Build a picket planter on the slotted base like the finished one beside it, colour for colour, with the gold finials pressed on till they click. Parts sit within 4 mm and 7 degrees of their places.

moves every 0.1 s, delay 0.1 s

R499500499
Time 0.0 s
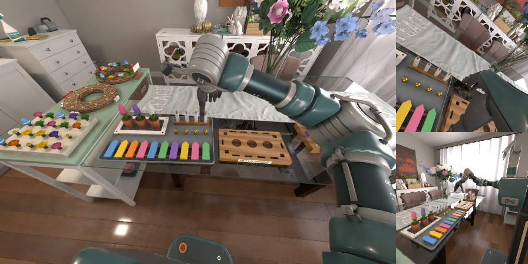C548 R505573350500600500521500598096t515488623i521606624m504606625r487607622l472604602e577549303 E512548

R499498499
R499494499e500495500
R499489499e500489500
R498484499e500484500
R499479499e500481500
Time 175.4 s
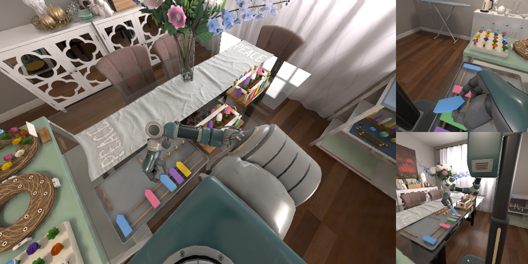C561 R462649286536586463428499430016t515525624i515568626m507544565r490541558l479540553e540620314 E454560

R544485528e540482509
R545488528r499501498l500501499
R546490529501500500500
R545491528504500502500
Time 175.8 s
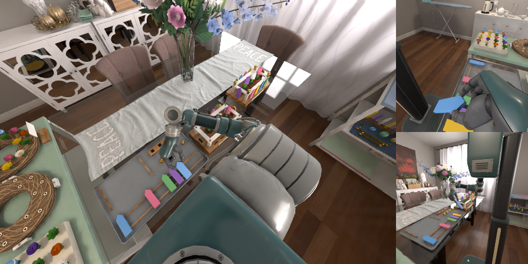C561 R481643299535586463428500431017t515525624i515568626m507544563r490542556l478541551e558611317 E454560

R542493524509499506500
R539494521514499509500
R537495519516499510500e550460491
R536496519516499510500e547462484
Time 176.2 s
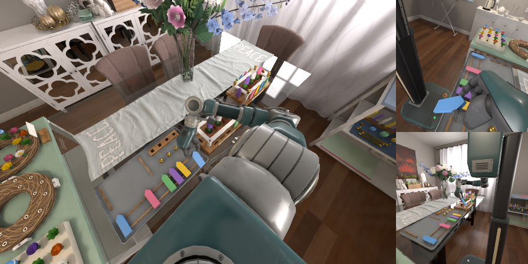C561 R497641309525594479428503430017t515525624i515568626m507544563r490542556l478541551e578596316 E454560

R535497518516499511500e541479468
R535498519516499511500e536494454
R537499519516500510500e530501445
R537500520516500510500
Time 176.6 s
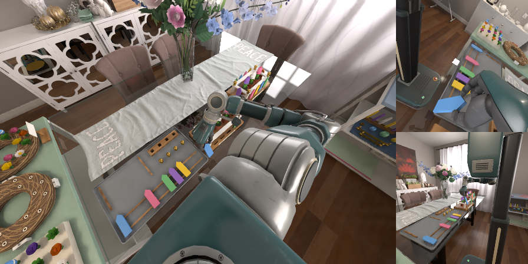C561 R511640319509600501428508431017t515525624i515568626m507544563r490542556l478541551e593590300 E454560

R537502519516500510500
R537503520516500510500
R537503520516500510500e503515441
R537504520516500510500e494521444
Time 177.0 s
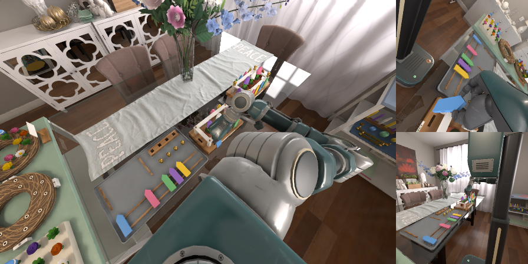C561 R526641328494597524427512433017t515525624i515568626m507544563r490542556l478541551e598593276 E454560

R536505519516500510500e485526450
R535507520516499510500e484522459
R534509520516499510500e486516468
R533510519516500510500
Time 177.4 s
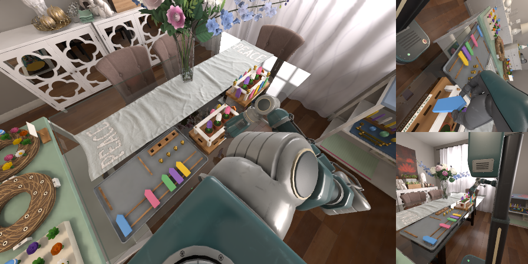C561 R541643338480587545425516436017t515525624i515568626m507544563r490542556l478541551e592602258 E454560

R530511518515500509500
R525513516513500508500
R516516513510499506500
R507519510507500505500t502514496m500501500r500501500
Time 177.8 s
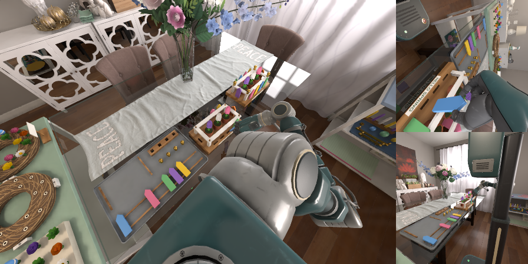C560 R552648345470574560423518439017t515525624i515568626m507544563r490542556l478541551e588606253 E454560

R498518509504500502500
R493516508502500500500
R493509506
hold
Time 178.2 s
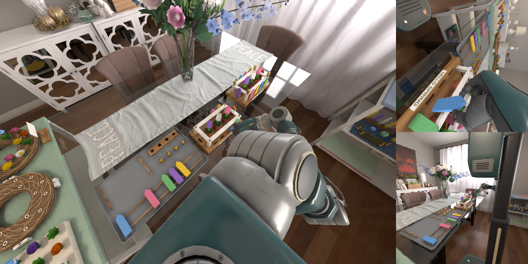C561 R551654348468571563423519440017t516525624i515569626m507545563r490543556l478541551e585609255 E454560

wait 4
R498500500
hold
hold
hold
R499506501500497502500
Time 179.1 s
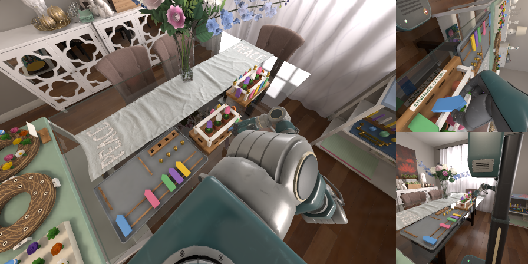C561 R550654349469571563423519440017t516525624i515569626m507545563r490543556l478541551e585609255 E454560

R499513502500494503500
R499514502
R500511499
R501507496500500500500
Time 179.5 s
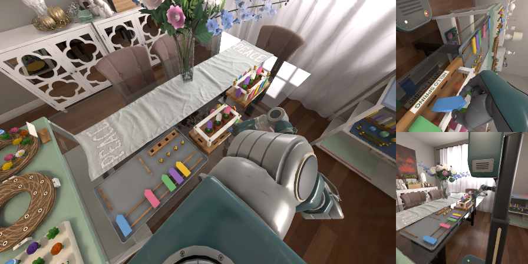C561 R550659349463570561426517435017t516525624i515569626m507545563r490543556l478541551e584610257 E454560

R502503495499500499500
R498499499495501495500
R493496504490501491500
R488495508487501489500
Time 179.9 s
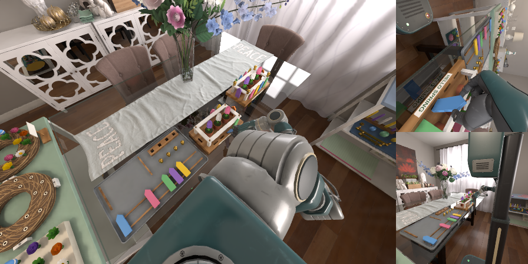C560 R550660349467574558426517435017t516525624i515569626m507545563r490543556l478541551e586609260 E454560

R486495510486502488500
R484496511485502487500
R485497510485502488500
R492499511486501494500t500513497i501486496
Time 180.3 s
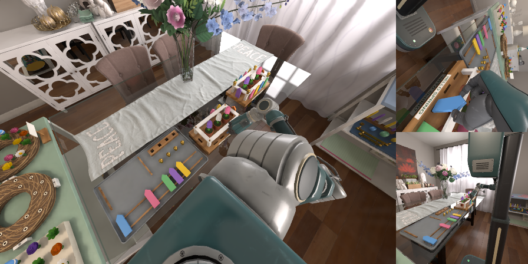C561 R545659352482589542427516433017t516525624i515569626m507545563r490543556l478541551e589605275 E454560

R499501511487501501500
R505503510488500506500
R508505508490500509500
R507506505494500507500
